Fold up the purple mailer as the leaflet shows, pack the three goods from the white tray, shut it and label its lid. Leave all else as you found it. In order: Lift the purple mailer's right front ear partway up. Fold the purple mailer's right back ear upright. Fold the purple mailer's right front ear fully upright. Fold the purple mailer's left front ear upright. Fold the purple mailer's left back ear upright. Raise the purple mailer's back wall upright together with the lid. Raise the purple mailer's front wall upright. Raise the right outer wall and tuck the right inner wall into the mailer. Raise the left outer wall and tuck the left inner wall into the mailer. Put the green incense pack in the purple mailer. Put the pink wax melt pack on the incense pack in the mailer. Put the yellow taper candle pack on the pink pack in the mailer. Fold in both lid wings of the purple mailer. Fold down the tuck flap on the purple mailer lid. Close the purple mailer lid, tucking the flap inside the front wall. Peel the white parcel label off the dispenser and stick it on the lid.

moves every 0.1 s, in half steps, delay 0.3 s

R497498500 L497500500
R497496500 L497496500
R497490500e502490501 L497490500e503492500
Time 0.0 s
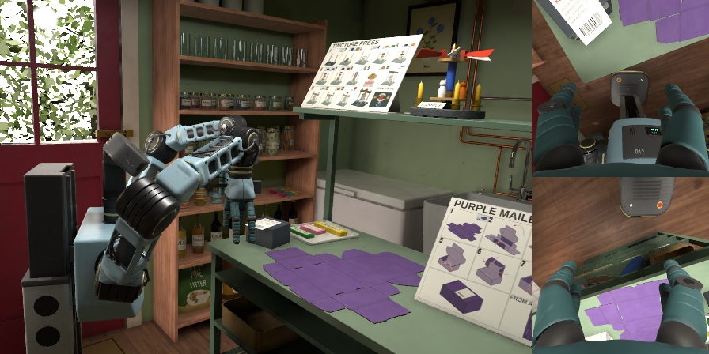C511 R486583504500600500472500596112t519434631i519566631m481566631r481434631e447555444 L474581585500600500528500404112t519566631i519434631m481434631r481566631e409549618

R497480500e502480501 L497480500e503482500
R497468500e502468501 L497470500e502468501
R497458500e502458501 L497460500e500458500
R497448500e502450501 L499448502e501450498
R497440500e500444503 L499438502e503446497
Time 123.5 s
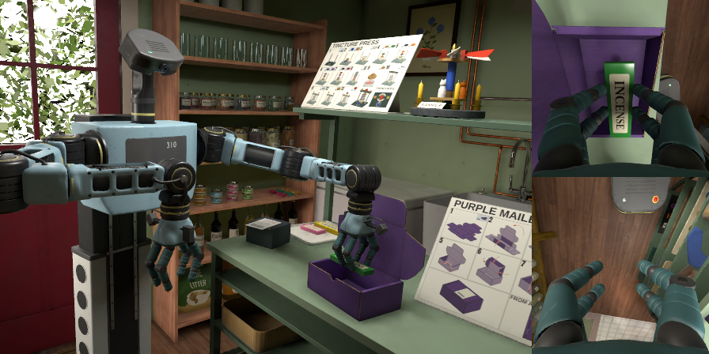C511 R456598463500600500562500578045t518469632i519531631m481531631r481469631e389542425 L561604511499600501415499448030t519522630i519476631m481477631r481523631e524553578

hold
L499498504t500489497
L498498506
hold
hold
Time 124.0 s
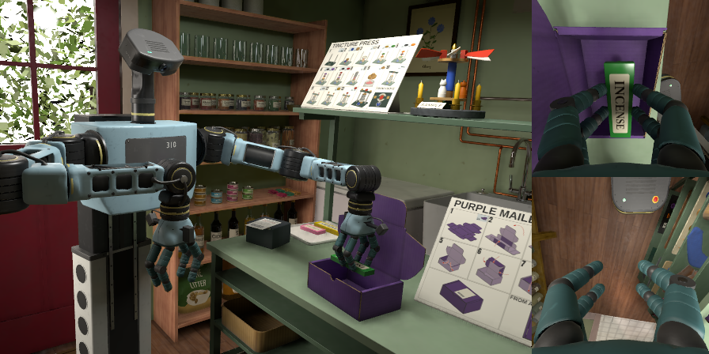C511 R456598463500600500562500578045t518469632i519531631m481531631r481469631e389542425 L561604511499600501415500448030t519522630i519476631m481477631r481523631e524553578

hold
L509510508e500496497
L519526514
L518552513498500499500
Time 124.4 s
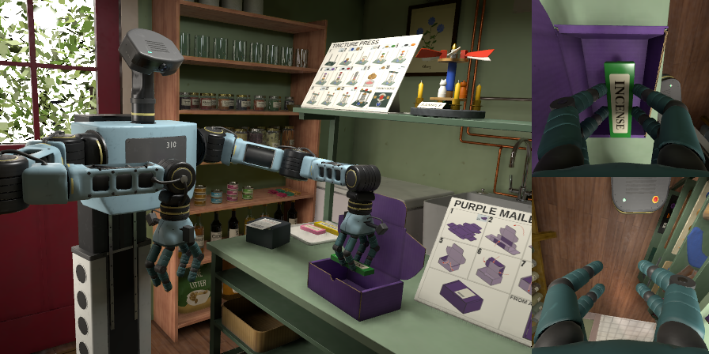C511 R456598463500600500562500578045t518469632i519531631m481531631r481469631e389542425 L561604512499600501415500448030t519522630i519476631m481477631r481523631e524553578

L509576508
L503592503
L499594502
L497574500
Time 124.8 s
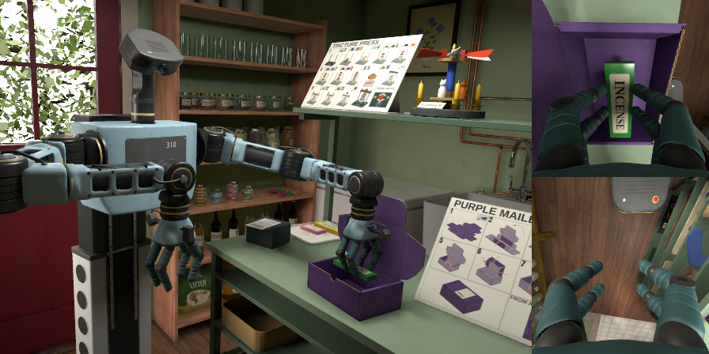C511 R456598463500600500562500578045t518469632i519531631m481531631r481469631e389542425 L564608513499600501415500448030t519522630i519476631m481477631r481523631e524553578

L496548502
L497522503
hold
hold
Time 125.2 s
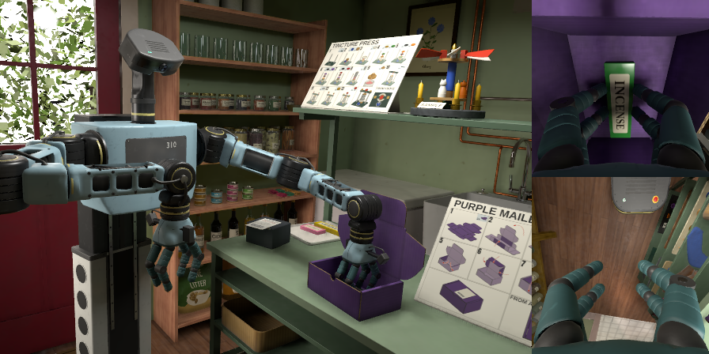C511 R456598463500600500562500578045t518469632i519531631m481531631r481469631e389542425 L564624513499600500415500448030t519522630i519476631m481477631r481523631e522559577

hold
Lt500492498i500515495m500516495r500485495
Lt500497500i500505499m500505499r500495499
Lt500501500i500499500m500499500r500501500
Lt500503500i500497500m500497500r500503500
Lt500505500i500495500m500495500r500505500
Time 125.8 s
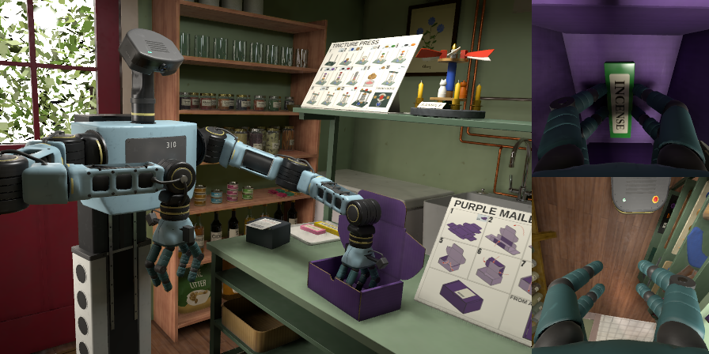C511 R456598463500600500562500578045t518469632i519531631m481531631r481469631e389542425 L564626513500600500415500448030t519522630i519476631m481477631r481523631e522560577

Lt500513500i500487500m500487500r500513500
Li500489500
Lt500508500i500493500m500492500r500508500
hold
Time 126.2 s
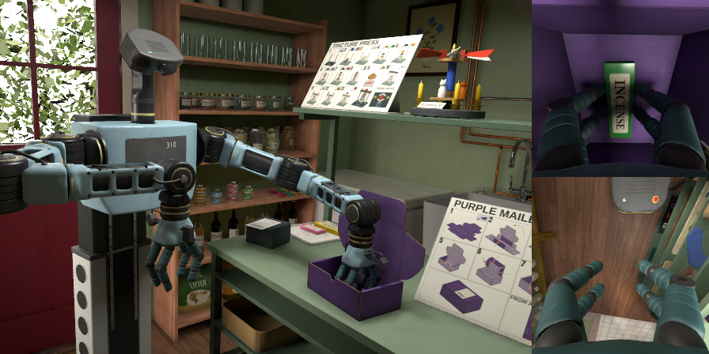C511 R456598463500600500562500578045t518469632i519531631m481531631r481469631e389542425 L564626513500600500415500448036t519526631i519473631m481474631r481526631e522560577

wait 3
L497492500
L496460499
L496420499
L494392498e512454508
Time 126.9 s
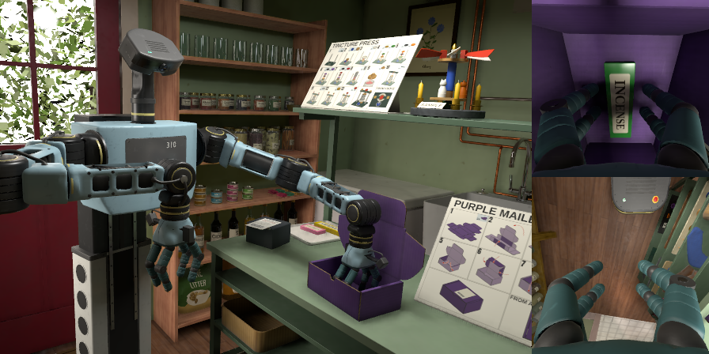C511 R456598463500600500562500578045t518469632i519531631m481531631r481469631e389542425 L564626513500600500415500448056t519536631i519464631m481464631r481536631e522560577

L487384502
L453396515
L419416535502498501500
L401442578502496501500
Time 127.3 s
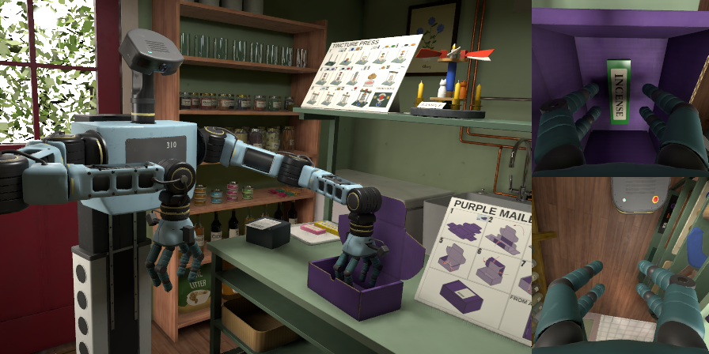C511 R456598463500600500562500578045t518469632i519531631m481531631r481469631e389542425 L564616513500600500415500448056t519536631i519464631m481464631r481536631e523557578

L403464617502494501500
L410476647500494503500
L413482658500494503500
L415484662
